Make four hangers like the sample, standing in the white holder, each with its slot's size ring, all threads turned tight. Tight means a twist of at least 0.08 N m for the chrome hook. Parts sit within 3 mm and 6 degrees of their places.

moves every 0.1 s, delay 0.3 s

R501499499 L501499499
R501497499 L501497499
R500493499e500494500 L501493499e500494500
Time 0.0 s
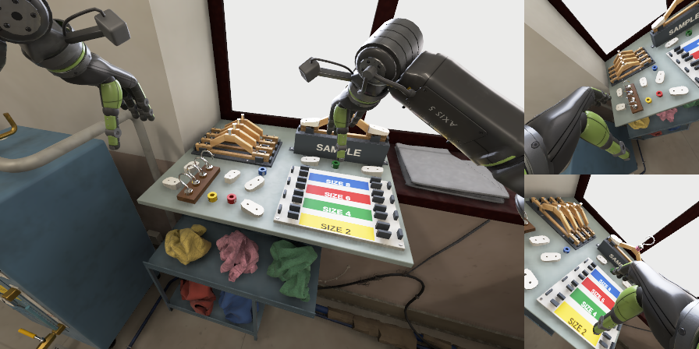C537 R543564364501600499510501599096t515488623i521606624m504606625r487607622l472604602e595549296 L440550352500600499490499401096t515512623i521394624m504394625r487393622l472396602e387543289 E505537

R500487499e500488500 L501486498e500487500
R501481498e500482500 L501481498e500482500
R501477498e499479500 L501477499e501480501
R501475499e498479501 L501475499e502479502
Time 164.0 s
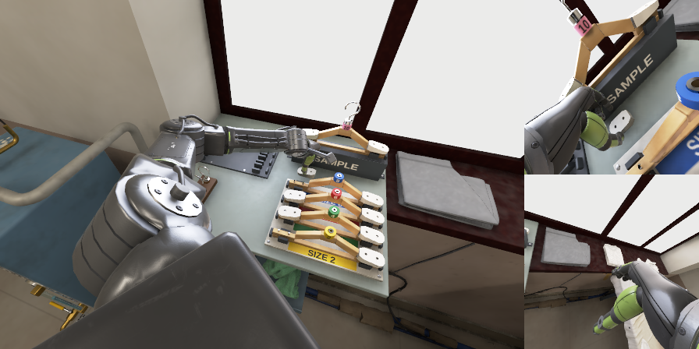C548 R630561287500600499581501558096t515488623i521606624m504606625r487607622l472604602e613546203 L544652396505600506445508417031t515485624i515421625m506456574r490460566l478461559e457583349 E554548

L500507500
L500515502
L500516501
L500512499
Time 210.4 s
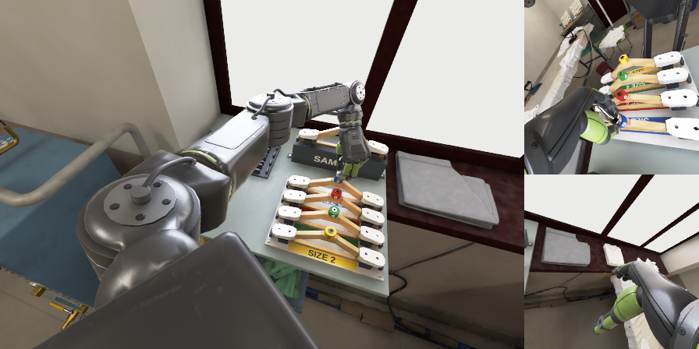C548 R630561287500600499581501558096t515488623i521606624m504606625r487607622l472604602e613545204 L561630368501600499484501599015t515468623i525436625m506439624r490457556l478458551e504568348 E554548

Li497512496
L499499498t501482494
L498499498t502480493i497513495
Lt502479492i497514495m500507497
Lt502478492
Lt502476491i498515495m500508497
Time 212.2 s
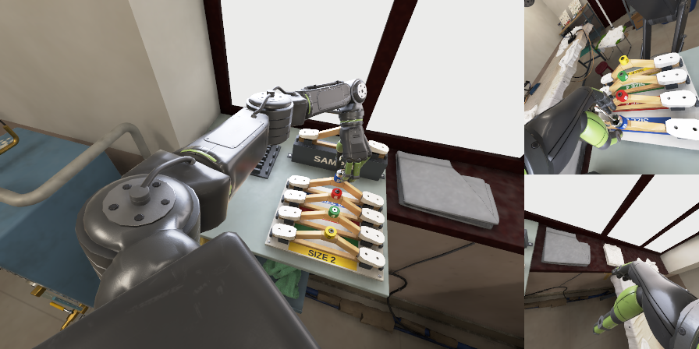C548 R630561287500600499581501558096t515488623i521606624m504606625r487607622l472604602e613545203 L561627368500600499482501598041t514481624i524425625m506425625r490459561l478460555e502567349 E554548

L498497501501450499500r500500502l500500501e442499513
L497498500500448499500r500500502l500500501
L497498498500453499500r500500502e455490504
L498499498500456499500l500499501
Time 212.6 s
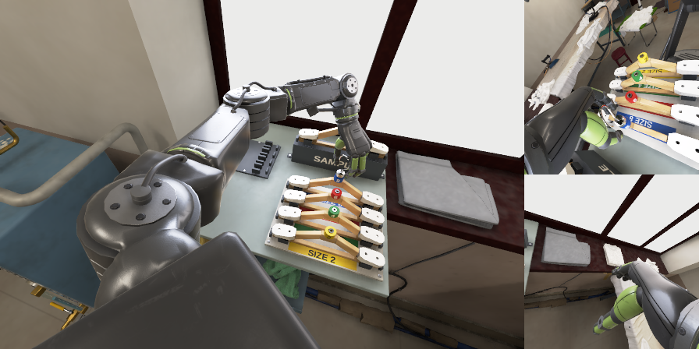C548 R630561287500600499581501558096t515488623i521606624m504606625r487607622l472604602e613545203 L561625369499600500440500580041t514481625i524426625m506426625r490459563l479462558e482567355 E554548

L499498498500461499500r500501501
L499499498500466499500l500499501e484489500
L498499498500467500500
L498499497499467500500
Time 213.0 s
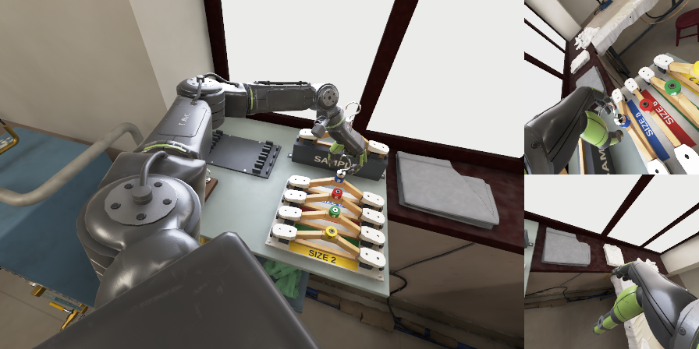C548 R630561287500600499581501558096t515488623i521606624m504606625r487607622l472604602e613545203 L561625369500600500402500522041t514481625i524426625m506426625r490459565l479461559e466562356 E554548

L499498497500467500500e499495500
L499498498500468500500
L499498498500467500500
L499500498500461500500e516505501
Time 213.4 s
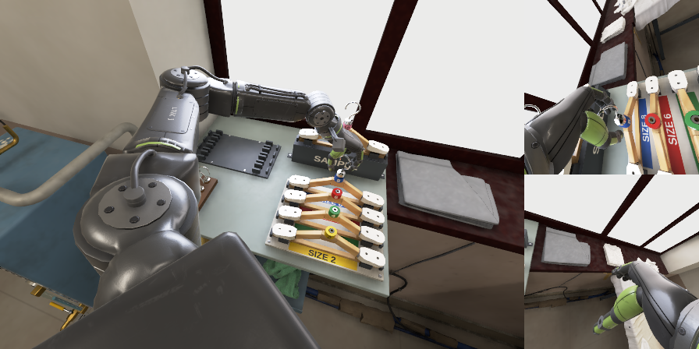C548 R630561287500600499581501558096t515488623i521606624m504606625r487607622l472604602e613545204 L560625368499600499404499473041t514481625i524426625m506426625r490460566l478461560e463559356 E554548

L500498498501455500500
L500499497501451500500e536505501
L500499496500446500500
L500500497500449500500
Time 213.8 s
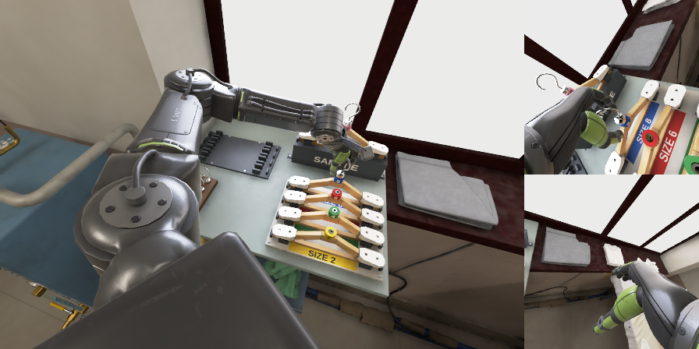C548 R630562287500600499581501558096t515488623i521606624m504606625r487607622l472604602e613546203 L560626368500600499432499427041t514481625i524426625m506426625r490460566l478461560e469561356 E554548

L501502498500457500500e543509493
L501507499500471501500
L501509499500488501500
L500508499
